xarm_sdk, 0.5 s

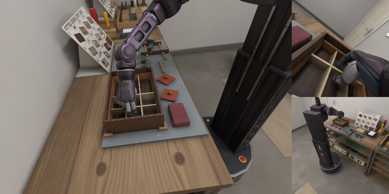R 580 33 910, -3 5 -100, 40 92 4, 28, tips 12 18 104, 20 59 106, 5 60 105, -8 34 54, -18 34 48. Base. Camera 644 417 1319, -21 -70 -68, -93 35 -7
arm.set_servo_cartesian([579.7, 32.7, 909.8, 177.9, -2.9, 156.5])
arm.set_gripper_position(299)
arm.move_thumb(12.2, 18.4, 104.5)
arm.move_index(19.6, 59.3, 105.7)
arm.move_middle(5.2, 59.6, 105.1)
arm.move_ring(-8.2, 34.1, 54.5)
arm.move_little(-17.7, 33.6, 48.4)
base.move(0.0, 0.0, 0.0)

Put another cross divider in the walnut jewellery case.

arm.set_servo_cartesian([579.8, 32.7, 953.7, 177.9, -2.9, 156.5])
arm.set_gripper_position(301)
arm.move_thumb(12.2, 18.7, 104.5)
arm.move_index(19.8, 60.1, 105.7)
arm.move_middle(5.2, 59.8, 105.0)
arm.move_ring(-8.5, 34.0, 55.7)
arm.move_little(-17.8, 32.6, 49.9)
